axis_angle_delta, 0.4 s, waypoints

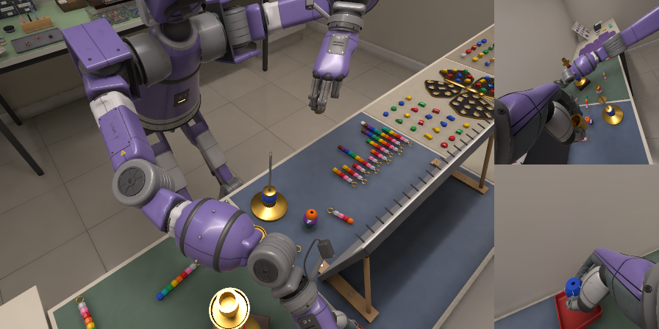R 823 -111 77, 46 52 -72, 80 -60 7, 23, tips 15 20 124, 15 71 126, 7 44 63, -10 43 56. L 471 129 286, 0 0 -100, -51 86 0, 22, tips 14 -28 124, 24 -64 125, 6 -64 125, -11 -43 56. Base. Camera 797 -315 666, -54 40 -74, 62 78 -3

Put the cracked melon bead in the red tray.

right position: 0.7 -0.3 -2.1; rotation: -0.32 -0.54 -0.77 1.2; gripper: 0.8; thumb: 0.1 1.3 -0.2; index: 0.1 -1.2 -0.3; middle: 0.0 0.0 0.0; ring: 0.0 0.0 0.1
left position: 0.0 0.0 0.0; rotation: -0.99 0.10 -0.14 0.1; gripper: 0.7; thumb: 0.1 -1.0 -0.3; index: -0.1 0.5 -0.1; middle: 0.1 0.5 -0.2; ring: 0.0 0.0 0.0
base: 0.0 0.0 0.0
